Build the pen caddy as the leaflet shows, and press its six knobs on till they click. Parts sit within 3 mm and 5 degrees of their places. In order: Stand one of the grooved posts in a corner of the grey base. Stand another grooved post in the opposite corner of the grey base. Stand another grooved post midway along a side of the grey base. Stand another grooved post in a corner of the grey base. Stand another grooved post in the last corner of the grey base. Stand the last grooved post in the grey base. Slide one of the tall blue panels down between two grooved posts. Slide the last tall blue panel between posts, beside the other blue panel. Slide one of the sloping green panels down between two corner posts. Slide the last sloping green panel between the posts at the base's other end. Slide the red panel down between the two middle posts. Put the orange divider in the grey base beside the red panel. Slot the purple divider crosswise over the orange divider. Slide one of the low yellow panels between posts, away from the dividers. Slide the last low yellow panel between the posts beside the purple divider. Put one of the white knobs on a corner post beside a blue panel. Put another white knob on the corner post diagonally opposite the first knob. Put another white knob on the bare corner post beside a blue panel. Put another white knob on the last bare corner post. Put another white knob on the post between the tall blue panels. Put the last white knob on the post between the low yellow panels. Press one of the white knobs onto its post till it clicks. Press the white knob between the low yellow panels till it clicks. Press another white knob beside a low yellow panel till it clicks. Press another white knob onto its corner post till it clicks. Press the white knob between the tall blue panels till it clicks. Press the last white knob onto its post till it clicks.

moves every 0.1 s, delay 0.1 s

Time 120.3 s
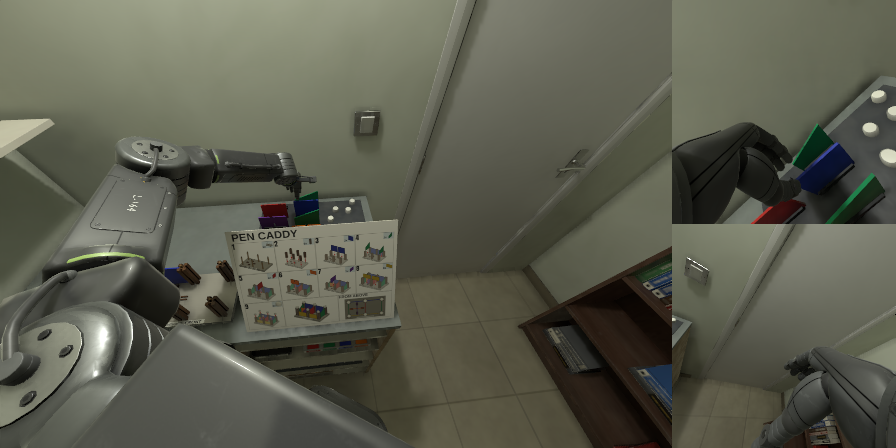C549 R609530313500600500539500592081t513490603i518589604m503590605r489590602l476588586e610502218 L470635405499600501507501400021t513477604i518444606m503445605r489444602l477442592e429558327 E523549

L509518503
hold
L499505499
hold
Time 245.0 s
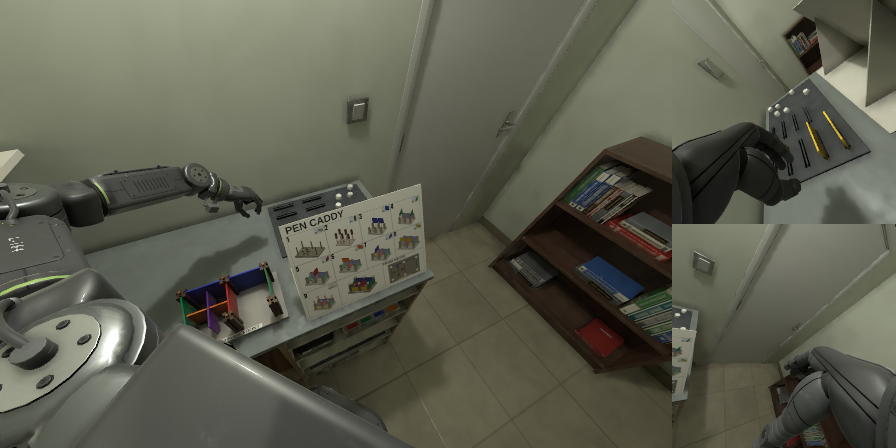C549 R609529314500600500539500592081t513490603i518589604m503590605r489590602l476588586e610502218 L435632379504600502422504437019t513477604i520445605m505445605r491466555l482467550e394558301 E523549

L521503533500475500500
L521504525500475500500
L521505519500475500500e521494520
L522505512500475500500e518496516
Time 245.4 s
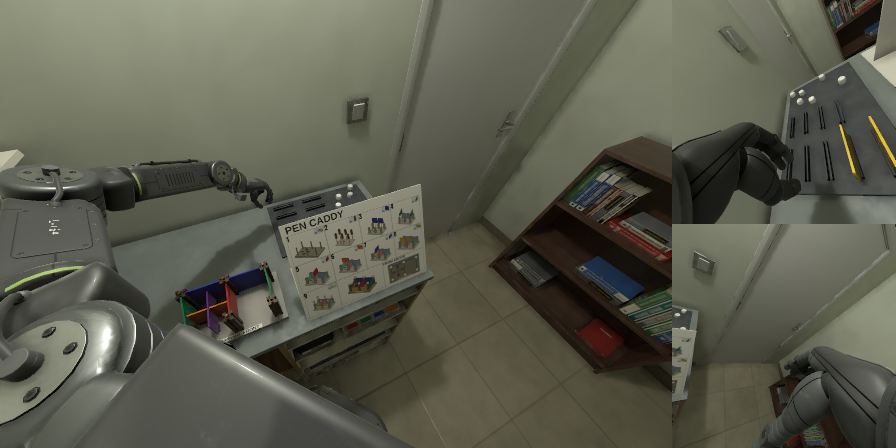C549 R609529314500600500539500592081t513490603i518589604m503590605r489590602l476588586e610502218 L442634391503600501443503418019t513477604i520445605m505445605r491466555l482467550e402557310 E523549

L523506507500475499500e516501514
L523507500500475499500
L523508494500475499500
L523509490500475499500
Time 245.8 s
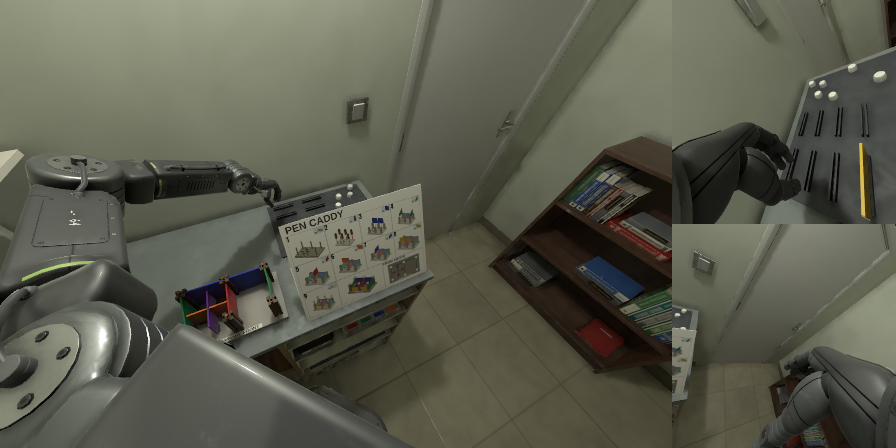C549 R609529313500600500539500592081t513490603i518589604m503590605r489590602l476588586e610502218 L449636394503600501467502405019t513477604i520445605m505445605r491466555l482467550e407557315 E523549

L523509488501474499500
L523509487501474499500
L523509486501474499500
L523510485500475499500
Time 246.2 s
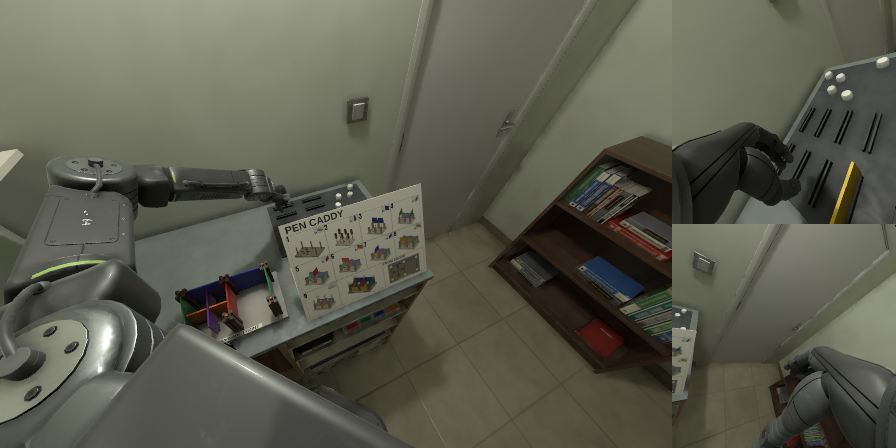C549 R609529314500600500539500592081t513490603i518589604m503590605r489590602l476588586e610502218 L456639391504600502495502400019t513477604i520445605m505445605r491466555l482467550e410559317 E523549

L522511485500475499500
L520514487500478499500
L517518488500481499500
L512522492500488499500
